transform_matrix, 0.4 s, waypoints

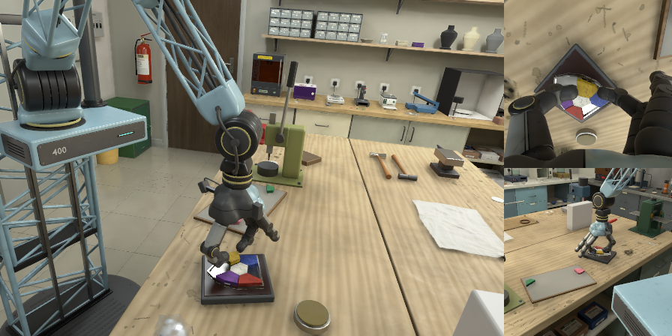R 674 21 43, 0 0 -100, 13 99 0, 31, tips 0 -29 158, 30 111 168, 0 26 160, -30 117 164. Camera 1003 -482 509, -47 79 -39, 84 53 7
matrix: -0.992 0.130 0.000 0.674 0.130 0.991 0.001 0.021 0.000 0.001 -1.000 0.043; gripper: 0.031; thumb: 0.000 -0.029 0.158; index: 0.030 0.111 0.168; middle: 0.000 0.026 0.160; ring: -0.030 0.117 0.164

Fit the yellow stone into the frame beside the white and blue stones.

matrix: -0.991 0.131 0.000 0.676 0.131 0.991 0.002 0.020 0.000 0.002 -1.000 0.040; gripper: 0.016; thumb: 0.000 -0.028 0.157; index: 0.030 0.111 0.167; middle: 0.000 0.023 0.159; ring: -0.030 0.118 0.163
